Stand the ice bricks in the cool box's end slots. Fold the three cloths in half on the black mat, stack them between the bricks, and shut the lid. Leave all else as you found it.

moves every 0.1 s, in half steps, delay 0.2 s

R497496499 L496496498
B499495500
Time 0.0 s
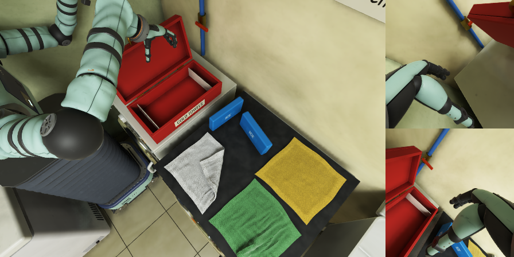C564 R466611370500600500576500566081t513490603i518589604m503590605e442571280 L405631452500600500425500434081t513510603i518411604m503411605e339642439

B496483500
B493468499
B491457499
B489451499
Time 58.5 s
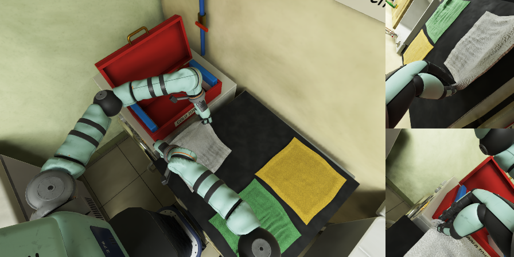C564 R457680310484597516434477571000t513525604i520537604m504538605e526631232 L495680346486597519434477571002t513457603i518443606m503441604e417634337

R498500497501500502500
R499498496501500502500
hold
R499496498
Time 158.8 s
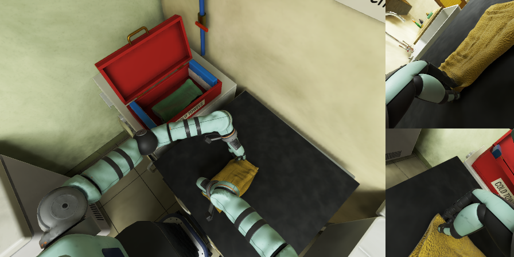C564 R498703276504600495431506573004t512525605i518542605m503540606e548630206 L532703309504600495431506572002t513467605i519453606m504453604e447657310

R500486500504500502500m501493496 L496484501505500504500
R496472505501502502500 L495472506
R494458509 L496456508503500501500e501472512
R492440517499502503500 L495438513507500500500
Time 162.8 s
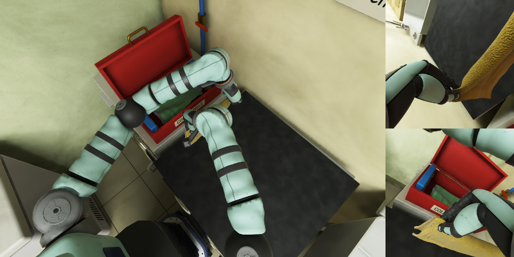C564 R487651320488599493454500589002t512526605i518541605m505540606e518611231 L524651350503588548429468563001t513467605i519454606m504453604e443623320

hold
B500505500
B500516500
B500530500
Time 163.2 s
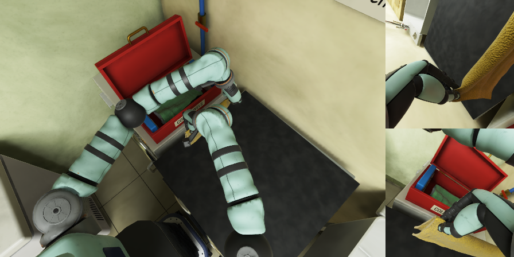C564 R487651320488599493454500589002t512526605i518541605m505540606e517611232 L524651350503588548429468563001t513467605i519454606m504453604e443623321

R490500507 B500542500
B500551500
B499557501
B499559501
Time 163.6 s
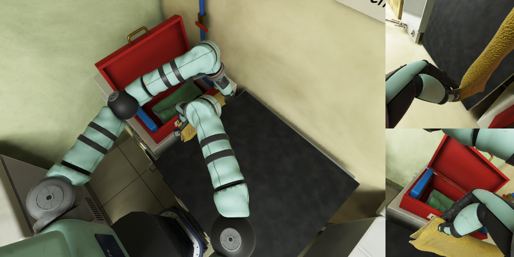C564 R475651333488599493454500589002t512526605i518541605m505540606e505611245 L513651363503588548429468563001t513467605i519454606m504453604e431623334

B500557500
B500550500
B500541500
B500529500
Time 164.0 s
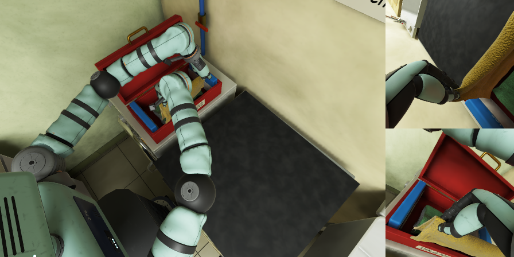C564 R458651353488599493454501589002t512526605i518541605m505540606e490611263 L495651383503588547429469563001t513467605i519454606m504453604e415623352

B500515500
hold
hold
hold
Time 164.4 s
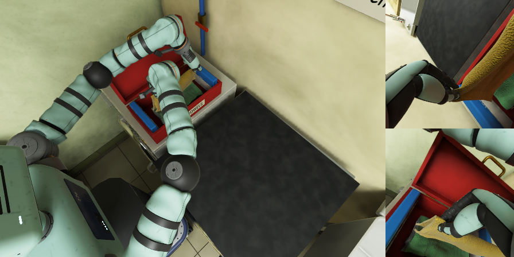C564 R453651359488599493454501589002t512526605i518541605m505540606e486611269 L490651389503588547429469563001t513467605i519454606m504453604e410623358

hold
hold
hold
hold
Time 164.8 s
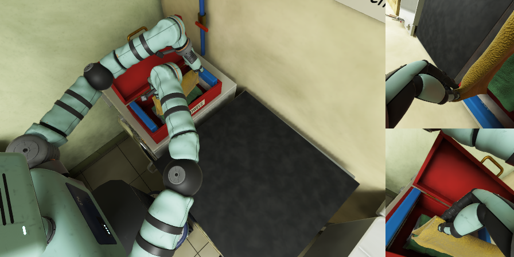C564 R453651358488599493454500589002t512526605i518541605m505540606e484611269 L491651388503588548429468563001t513467605i519454606m504453604e410623358

hold
hold
hold
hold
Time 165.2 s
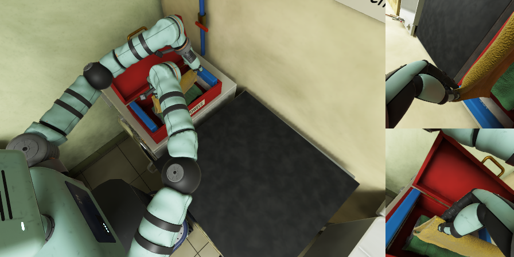C564 R454651358488599493454500589002t512526605i518541605m505540606e485611269 L491651388503588548429468563001t513467605i519454606m504453604e410623358

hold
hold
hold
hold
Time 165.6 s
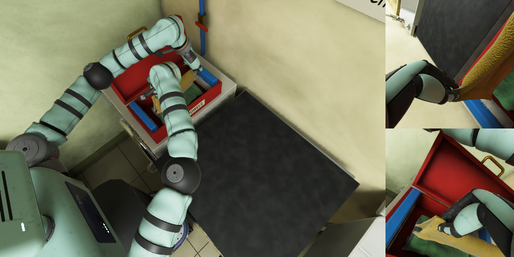C564 R453651358488599493454501589002t512526605i518541605m505540606e485611269 L491651388503588548429469563001t513467605i519454606m504453604e410623358

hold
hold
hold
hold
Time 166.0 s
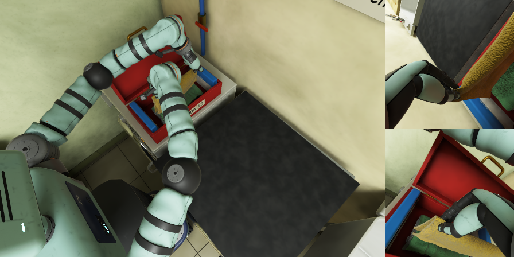C564 R453651358488599493454500589002t512526605i518541605m505540606e485611269 L491651388503588548429468563001t513467605i519454606m504453604e410623358

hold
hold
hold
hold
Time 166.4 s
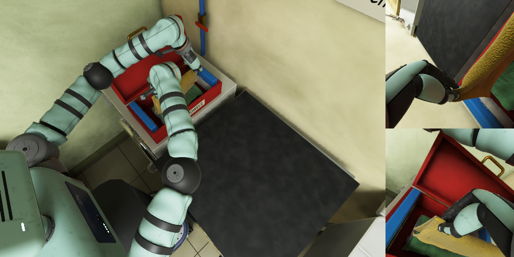C564 R453651358488599493454500589002t512526605i518541605m505540606e485611269 L491651388503588548429468563001t513467605i519454606m504453604e410623358

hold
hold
R500502493 L501502494501500502500
R503510491 L503510491501500504500
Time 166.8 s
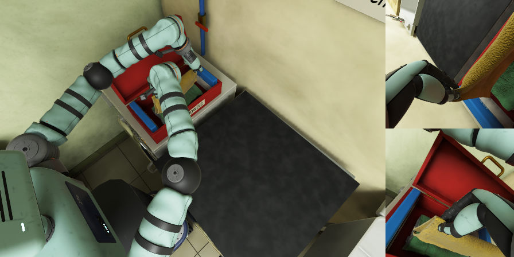C564 R453651358488599493454500589002t512526605i518541605m505540606e485611269 L491651388503588548429468563001t513467605i519454606m504453604e410623358

R507520488501500502500 L507520488502498506500
R508530487504502502500 L508530487503496508500
R508542487504502502500 L508542487504496509500
R505548487504500502500 L507548488506498508500
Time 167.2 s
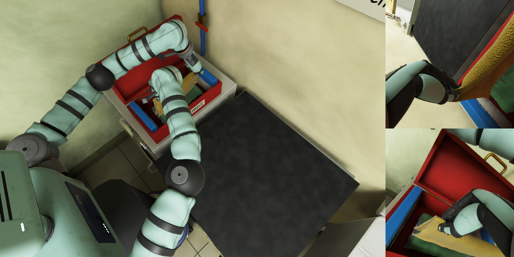C564 R455656357487599495455499589002t512526605i518541605m505540606e489613268 L492656387499587548430465562001t513467605i519454606m504453604e412625357

R503550491507500503500 L504548492506498508500
R499548496507502503500 L499548496508496509500
R494548502508502504500 L492548503511496509500
R487546509511502505500 L488544508511496509500
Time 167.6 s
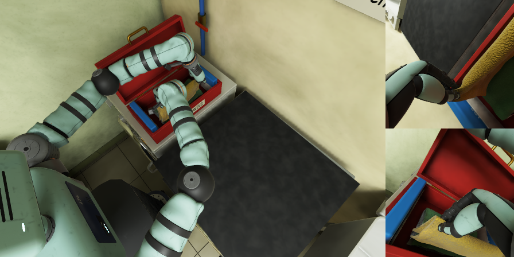C564 R455667356485599499455495589002t512526605i518541605m505540606e493620266 L493668386491585552431457558001t513467605i519454606m504453604e414630355

R481542515511502505500e486536507 L483544514511494509500
R479540519512502504500e479534512 L479540519512494511500
R476538521514502503500 L474538523512494511500
R474536523514502500500 L475536524514494510500
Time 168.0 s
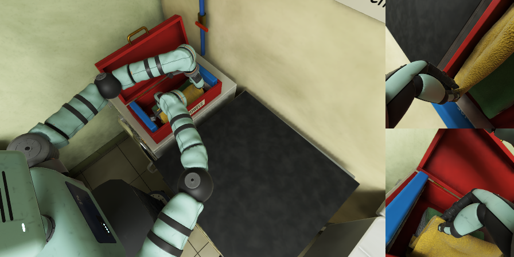C564 R452678360482598507457486589002t512526605i518541605m505540606e491628267 L490678390483579559432447551001t513467605i519454606m504453604e414634355

R473534524516500499500 L474534525516496509500
R471530525518500498500 L472532526516496509500
R474526523517502496500t502516495 L474528525513494508500
R478522517514502495500 L479522519512494507500
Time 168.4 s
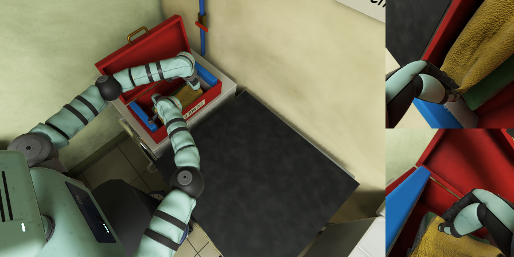C564 R446686367482597518457476587002t512527605i518541605m506541607e484636270 L484686397475571566435437543001t512467605i519454606m504453604e412637355

R484514511509500496500 L485514510509498503500
R487506506506500498500 L489506505507498503500
L494500502
R498498497
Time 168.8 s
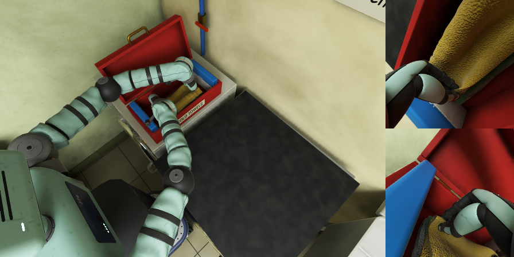C564 R442690371485596525457471585002t512527605i518541605m506541607e478640271 L480690401471565570436432536001t512467605i519454606m504453604e411639356

R501496494502500499500
hold
R499496496
hold
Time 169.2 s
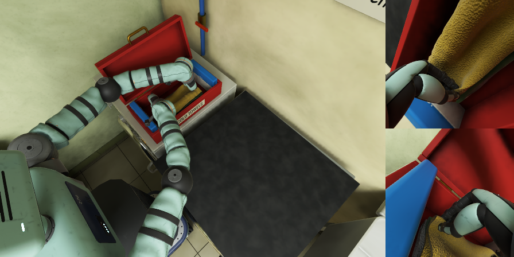C564 R442690371485596525457471585002t512527605i518541605m506541607e478640271 L480690401470565570436432536001t512467605i519454606m504453604e412639356

hold
Lt502484494i498511496
Rt502510497i499497499m498499498 Lt501492497i498504498m500498500
Rt501500499i500510501m498511500 Lt501506499i499492499m500491501
Rt501492500i500517501m499518499 Lt501516500i500484500m500486501
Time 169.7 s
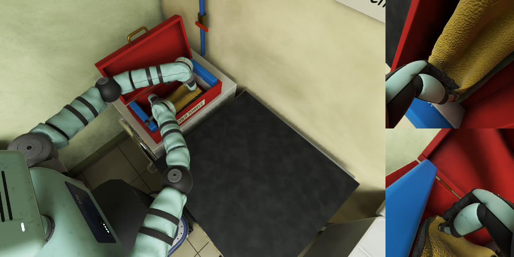C564 R442690371485596525457471585002t512527605i518542605m505541607e478640271 L480690401471565570436432536002t512467605i518454606m504452604e412639356

Rt501490500i500518500m499517499 Lt501518500i500484499m500487501
Lt500513500
Rt500496500 Li500496500m500497500
Rt500499500i500502499 Lt500501500i500499500
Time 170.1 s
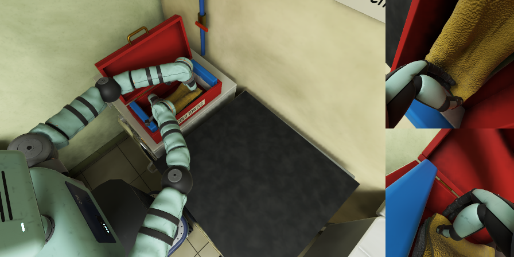C564 R442690371485596525457471585027t513519605i518559606m503559605e478640271 L480690401471565570436432536032t513483605i518438605m504438606e412639356

hold
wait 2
R501490494498500501500 L499492496497502499500
R503484493496500501500 L501484494
R505476489493500500500 L503474491494502499500
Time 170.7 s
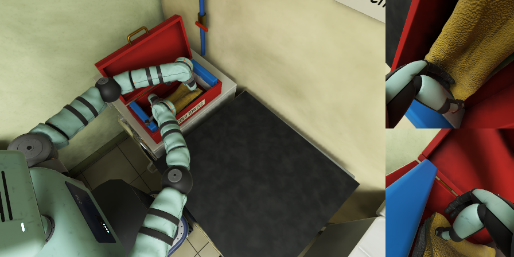C564 R442690371485596525457471585030t513518605i518560605m503561605e478640271 L480690401471565570436432536034t513484605i518438605m504438605e412639356

R505466487490500500500e507468503 L507466488491502497500
R510456483486500497500e507456503 L509456484485504493500
R516448477484500494500 L512446479483506490500
R524450464483500492500 L515436475482508488500
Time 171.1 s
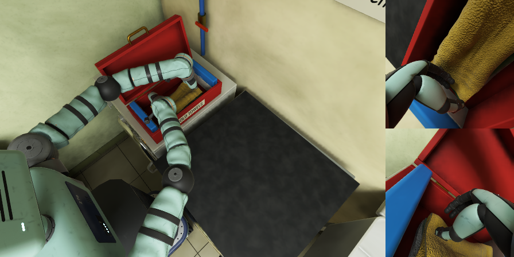C564 R444685369485597519457476587030t513518605i518560605m503561605e480633272 L481685399473570566435436541034t513484605i518437605m504437605e412636356

R533456449484500491500 L516432474487506487500
R542464435487502492500 L518428473493504490500
R550472424490504492500 L518424473500502493500
R553478415494504495500e570444447 L518420473504500495500e511458495
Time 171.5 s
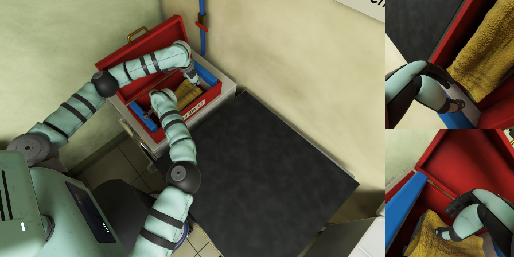C564 R450676361491599507456489589030t513518605i518560605m503561605e490620268 L485672395483579559432447551034t513484605i518437605m504437605e412631357

R555482411497504495500 L518420473508498497500
R557482410495506496500 L515418473508498497500
R557482410495506496500 L515418473508498497500
R557484410495504496500 L515418475508498497500
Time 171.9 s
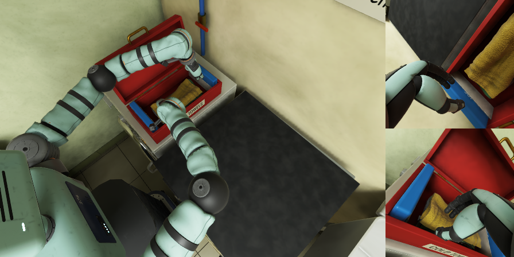C564 R462672343496600504459495591030t513518605i518560605m503561605e505608254 L490655389486577562431448549034t513484605i518437605m504437605e414621356

R557486410495506496500e546468425 L510420476506498498500
R557490410495506496500e539468422 L500420478503500498500e513478487
R554494409498508497500 L486418483e506460491
R553502411498510497500 L469420490497500502500e488446493
